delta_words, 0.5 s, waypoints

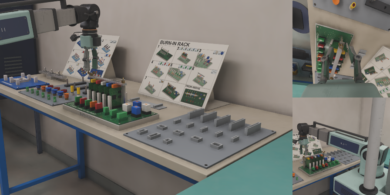R -239 226 1423, 0 100 0, 48 0 88, 44. Base. Camera 390, 0 25 97, 100 0 0

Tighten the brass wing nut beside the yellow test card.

R down 22 tipaway 0 B500500500
